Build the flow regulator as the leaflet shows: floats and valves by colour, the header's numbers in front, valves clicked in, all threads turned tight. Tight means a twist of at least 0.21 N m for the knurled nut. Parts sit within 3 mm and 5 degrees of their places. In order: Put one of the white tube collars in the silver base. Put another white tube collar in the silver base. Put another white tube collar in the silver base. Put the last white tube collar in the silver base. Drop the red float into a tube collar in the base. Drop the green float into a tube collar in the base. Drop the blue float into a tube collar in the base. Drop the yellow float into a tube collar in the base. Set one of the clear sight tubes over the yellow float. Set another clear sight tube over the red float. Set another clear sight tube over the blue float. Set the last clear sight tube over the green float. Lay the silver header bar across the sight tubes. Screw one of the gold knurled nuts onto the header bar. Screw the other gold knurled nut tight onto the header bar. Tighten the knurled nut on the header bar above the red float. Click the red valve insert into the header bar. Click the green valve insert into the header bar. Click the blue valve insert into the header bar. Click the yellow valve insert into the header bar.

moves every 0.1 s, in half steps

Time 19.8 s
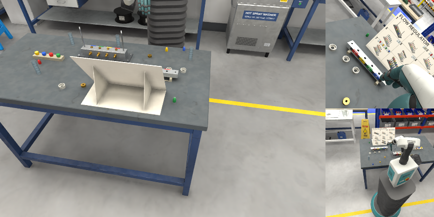C545 R475633588500600500510500401096t515488623i521606624m504606625r487607622l472604602e439645650

R504496502
hold
Ri501500500r500489501l500498501
Ri502500500m501500500r500458494l502476507
Ri502500500m502500500r502437467l506446496
Rm502500500r503449447l507439468
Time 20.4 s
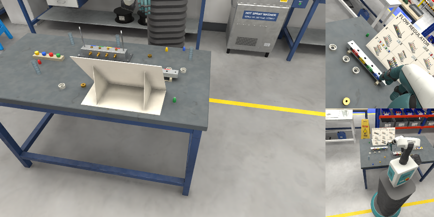C545 R475632588500600500510500401096t515488623i523605624m505606625r488563614l474577609e440645650

R501498503r502477457l505461455
Rl501488464
Rr500500496l500500486
Rr500500498l501500496
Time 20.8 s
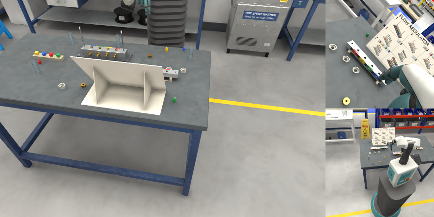C545 R475633588500600500510500401096t515488623i523606624m506606625r490540571l478538564e439645650

Rr500500498l501500498
R504498502r500500498
R506498501499500497500r500500498
R508500502501500494500r500500498l500501499
R511502501502500492500
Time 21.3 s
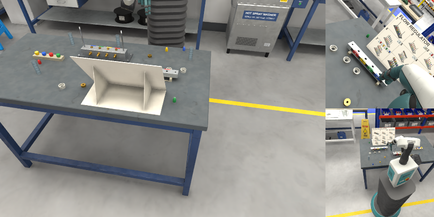C545 R476633588502600500510500401096t515488623i523606624m506606625r490540568l479538561e439645650

R512504502503500490500r500500498l500501499
R515504501502500488500
R517504502501500485500
R519504503503500481500
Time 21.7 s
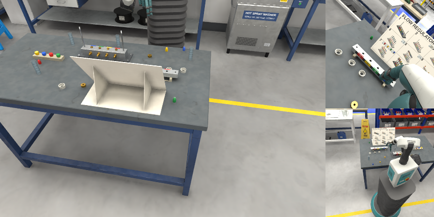C545 R478634588510599502510501401096t515488623i523606624m506606625r490540566l479539560e438646651

R520504504505502478500
R520504504509502475500
R522504505510502474500
R524504506510504469500
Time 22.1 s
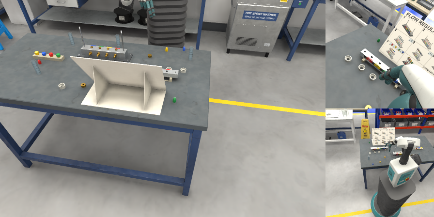C545 R483636589526596507509504401096t515488623i523606624m506606625r490540566l479539560e435646653

R525500509511506467500
R525498509515506465500
R525494509518508459500
R525492509521510457500
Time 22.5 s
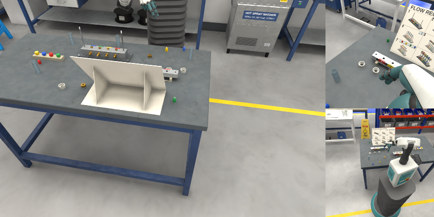C545 R488635591549586514507512401096t515488623i523606624m506606625r490540566l479539560e431646656

R522486510523512453500
R519482508527514451500
R514476508531516448500
R509468505534518446500r500501500
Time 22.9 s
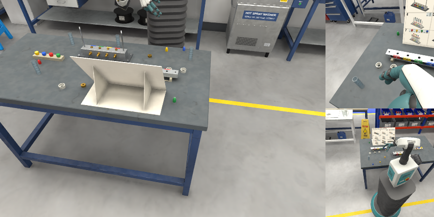C545 R492632592572566521505525403096t515488623i523606624m506606625r490540566l479539560e427646659

R506460501538518443500
R501452498543520439500
R494444494546522436500
R487436491553524433500
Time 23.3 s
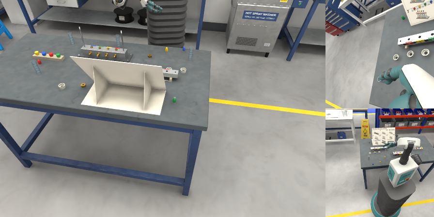C545 R493621592596520521508551415096t515488623i523606624m506606625r490540566l479539560e422646663

R478430486556522430500
R471426482563520427500
R459426475566518425500
R448428469570518422500
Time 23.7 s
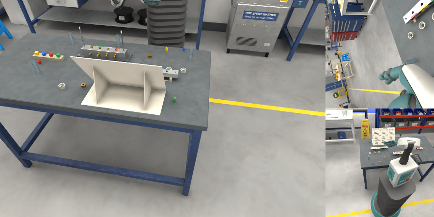C545 R488607588596473507525572435096t515488623i523606624m506606625r490540566l479539560e419645666

R436434463574516422500
R425442457578512420500
R413454450580508416500
R403466447582506413500
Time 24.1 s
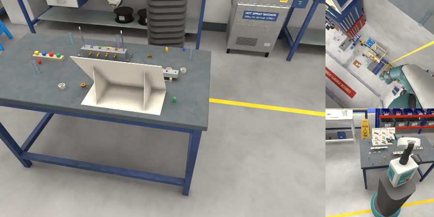C545 R471593577564430468566571475096t515488623i523606624m506606625r490540566l479539560e415645669

R396480443583504411500
R390496442582502408500
R386510442581500405500
R385526444583496402500
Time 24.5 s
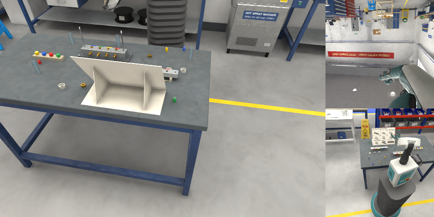C545 R447592564519435427597524503096t515488623i523606624m506606625r490540566l479539560e412643673

R387540448580494400500
R389556453579494397500
R393568458575496395500
R399574463571498395500
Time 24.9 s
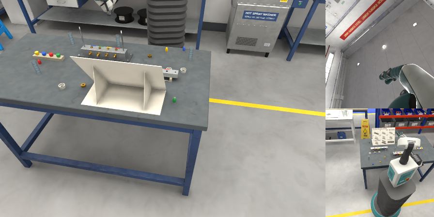C545 R426602555494474404593463504096t515488623i523606624m506606625r490540566l479539560e408642676

R406576467566500395500
R415570467563506398500
R433552468556512414500
R461530467545514438500
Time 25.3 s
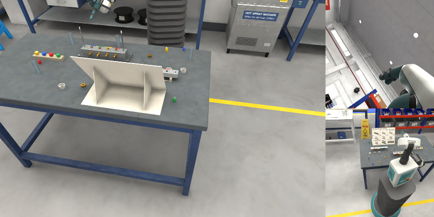C545 R406620547493529405541414471096t515488623i523606624m506606625r490540566l479539560e406640677

R482510470537514461500
R497496473534514480500
R502494480534512491500
R499500490534512500500
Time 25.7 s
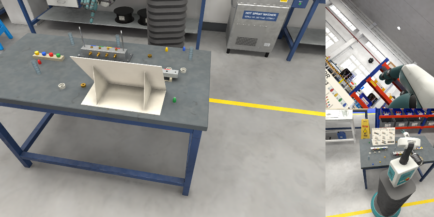C545 R403623542493553416521418447096t515488623i523606624m506606625r490540566l479539560e406639672

R492506498536510506500
R482512504537512511500
R474516511537512516500
R465520518539512521500
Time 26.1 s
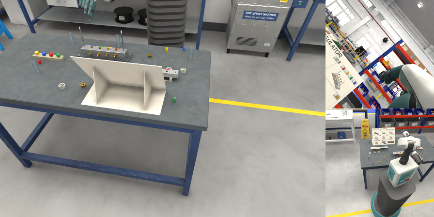C545 R400626543485569430520432429096t515488623i523606624m506606625r490540566l479539560e406636668

R462518523539510521500
R461516529539510521500
R463514534538510518500
R465512538537510516500
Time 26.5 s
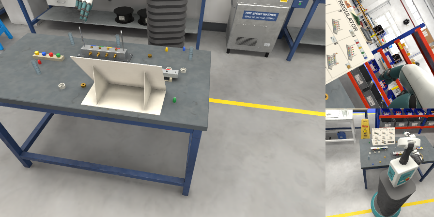C545 R392631548470582451522456413096t515488623i523606624m506606625r490540566l479539560e404633665

R472508539534510512500
R479508539533514507500
R486508538529518497500
R495508534526524487500
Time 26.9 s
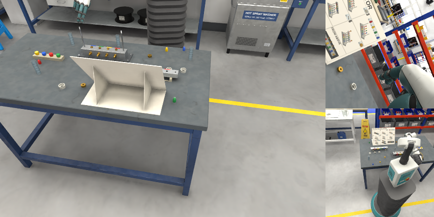C545 R385634556462589474517478404096t515488623i523606624m506606625r490540566l479539560e404631663

R504506530520532479500
R513506523514536474500
R517506519507536474500
R518504512504534475500
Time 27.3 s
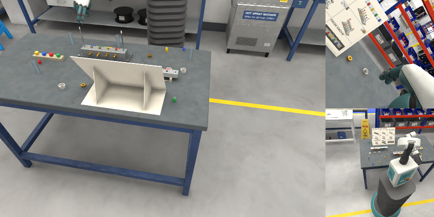C545 R387637562474596493490490401096t515488623i523606624m506606625r490540566l479539560e407631659

R518500510503530479500
R517500507502528480500
R517500507502526483500
R516500504501522485500
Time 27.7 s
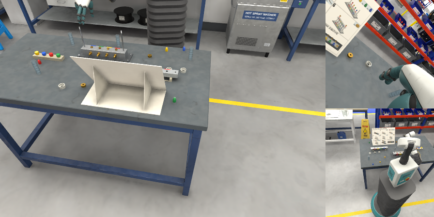C545 R390637564486599498472494404096t515488623i523606624m506606625r490540566l479539560e410632656

R514498503500520487500
R511498504500518488500
R511498504501516489500
R511498504500514491500
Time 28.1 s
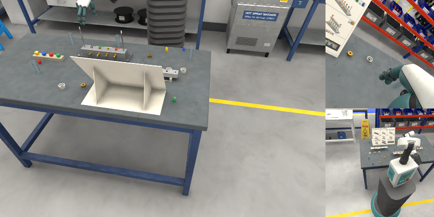C545 R393638564496600500458498409096t515488623i523606624m506606625r490540566l479539560e412633654

R510496503499510493500
R507496504500508496500
hold
R504496502
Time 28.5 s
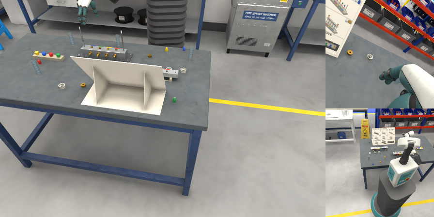C545 R394638564500600500452500412096t515488623i523606624m506606625r490540566l479539560e413633653

R502496501500502500500
hold
hold
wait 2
R504494505
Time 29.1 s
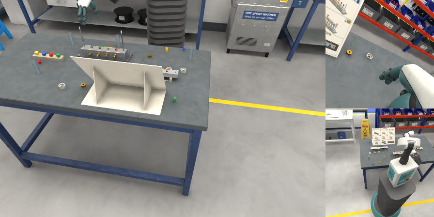C545 R394638564500600500451500413096t515488623i523606624m506606625r490540566l479539560e414633653

R504492505
R504492505
hold
hold
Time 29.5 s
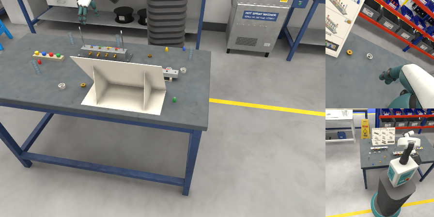C545 R394638565500600500451500413096t515488623i523606624m506606625r490540566l479539560e414633653

hold
B501498504
B503494515
B507487530
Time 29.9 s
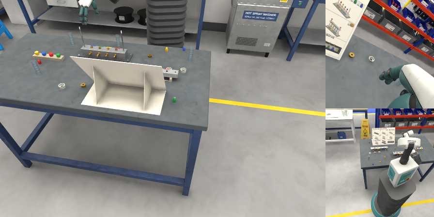C545 R398637561500600500454500411096t515488623i523606624m506606625r490540566l479539560e414633651

B511481545
B514476557
B516472566
B518470571
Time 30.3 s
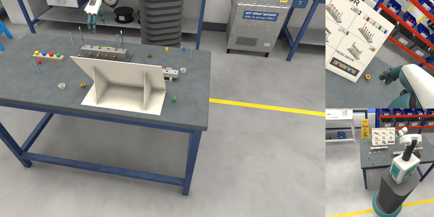C545 R414638536500600500471500404096t515488623i523606624m506606625r490540566l479539560e414633630

B518471570
B517473566
B514476558
B511480547
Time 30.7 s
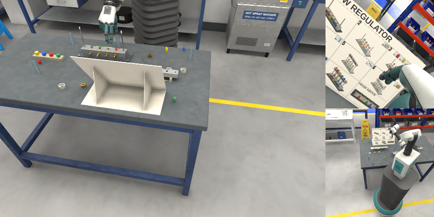C545 R438638513499600501489500401096t515488623i523606624m506606625r490540566l479539560e421633605

B507486533
B504493516
hold
hold
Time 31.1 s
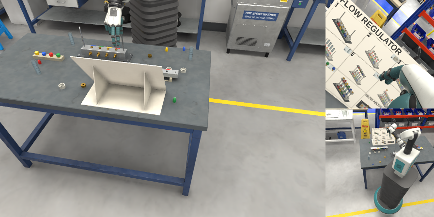C545 R444637509499600500493500400096t515488623i523606624m506606625r490540566l479539560e423633597

hold
hold
hold
R518510505500494500500t500508501i500489501m500492500
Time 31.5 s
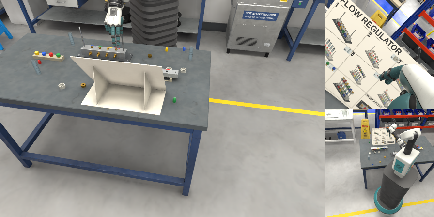C545 R444638509500600500493500400096t515488623i523606624m506606625r490540566l479539560e423633597

R541520513500488500500t500512501i500485501m500488500
R573536521500480500500t500513501i501487500m500488500
R590546527500472500500t500512500i501489500m500488500
R602554531500466500500t500513500i500488500m500488500
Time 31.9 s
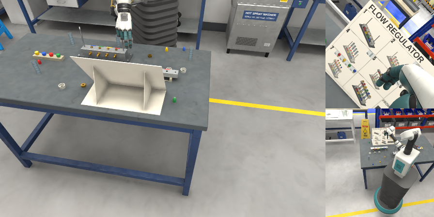C545 R455644512500600500506500400073t515502624i524589625m506592625r490540566l479539560e431639600

R602554531500462500500t500513500i500487500m500488500
R602554531498462499500t500512500i500489500m500488500
R601554532498462499500t500510500i500495500m500489500
R601554532500460500500t500502500i500497500m500495500
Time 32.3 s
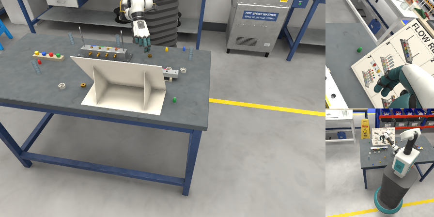C545 R475656518500600500531500405044t515517624i524575625m506577625r490540566l479539560e444646606

R602554531500460500500t500502500m500497500
R603556529501462498500t500502500i500497500m500498500
R602556526501466498500t501514498i499493499m500493498r500500498l500500498
R602556526498468499500t500505499i500497499m500497499r500500499l500500499
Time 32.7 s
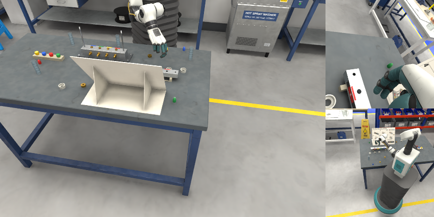C545 R498669523500600501557501418030t516525624i523570625m506570624r490540565l478539559e457649611

R602556526498470499500t500498500i500502500m500501500r500500501l501500500
R601558528500472500500r500500501l500500501
R600558525500474500500l500500501
R598558524498478499500
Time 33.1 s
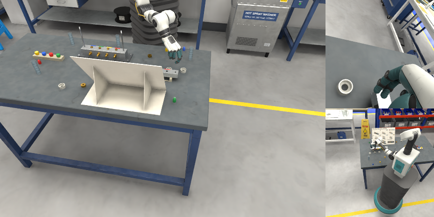C545 R518681528499600500571501430038t515520624i524573625m506573625r490540566l478539560e471649615

R592556523499482497500
R572542519498486499500
R549530515500492500500
R525514509498496499500
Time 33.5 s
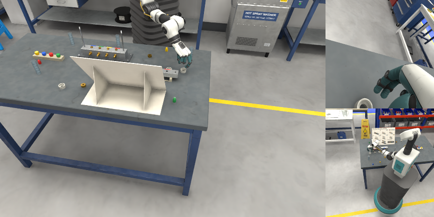C545 R531690531500600501577501436038t515520624i524573625m506573625r490540566l478539560e479646617

hold
R501498503
R501496503
hold
R501502503
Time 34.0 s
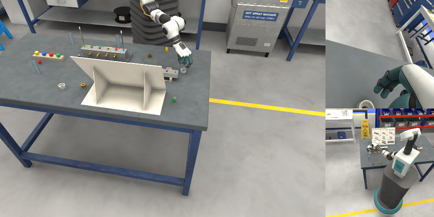C545 R531690531500600500577500436038t515520624i524573625m506573625r490540566l478539560e480646617

R499516502
R499528502
R499532502
R499530502500500500500
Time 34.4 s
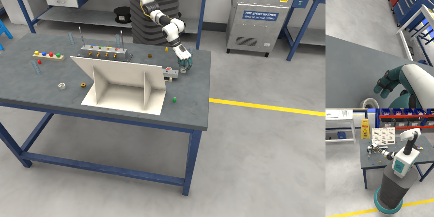C545 R531695531500600500577500436038t515520624i524573625m506573625r490540566l478539560e479646617

R498526504
R501520503
R501512503
R501504503
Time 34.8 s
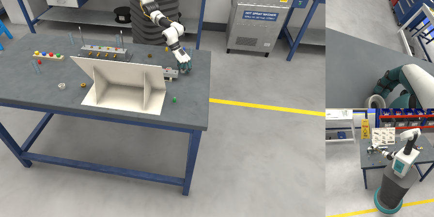C545 R531700531500600500577500436038t515520624i524573625m506573625r490540566l478539560e479646617

hold
hold
hold
Rt500505500i500496500m500496500
hold
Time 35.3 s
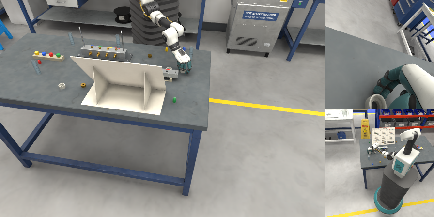C545 R531700531500600500577500436034t515522624i524571625m506571625r490540566l478539560e479646617

Rt500505500i500496500m500496500
Rt500504500i500496500m500496500
Rt500499500i500498500m500501500
Rt500506499m500498499r500500499l501500499
Rt501513497i499496499m500495498r500500497l501500497
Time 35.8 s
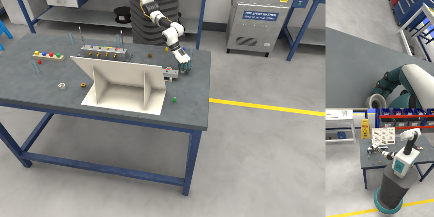C545 R531700531500600500577500436030t515524624i524569625m506569625r490540566l479539560e479646617

Rt501515496i499494498m500494498
R501494503m500494498r500500497l501500497
R501486503t501514497i499492498m500492498r500500497l501500498
R501476503l500500498
